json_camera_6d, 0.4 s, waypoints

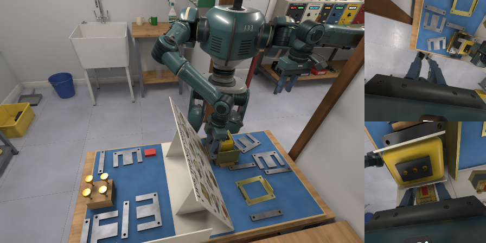R 122 99 822, -14 76 64, 20 65 -73, 47. L 397 -127 741, -3 75 66, -98 11 -18, 30. Base. Camera 693, 4 -75 -66
{"right": {"position": [0.122, 0.099, 0.822], "rotation": [0.969, -0.023, 0.245, 0.200, 0.651, -0.732], "gripper": 0.047}, "left": {"position": [0.397, -0.127, 0.741], "rotation": [0.205, 0.652, -0.730, -0.978, 0.111, -0.176], "gripper": 0.030}, "base": [0.000, 0.000, 0.000]}

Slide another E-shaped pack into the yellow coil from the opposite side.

{"right": {"position": [0.099, 0.104, 0.819], "rotation": [0.926, 0.116, 0.359, 0.201, 0.655, -0.729], "gripper": 0.047}, "left": {"position": [0.396, -0.127, 0.742], "rotation": [0.203, 0.663, -0.720, -0.978, 0.106, -0.178], "gripper": 0.030}, "base": [0.000, -0.001, 0.000]}
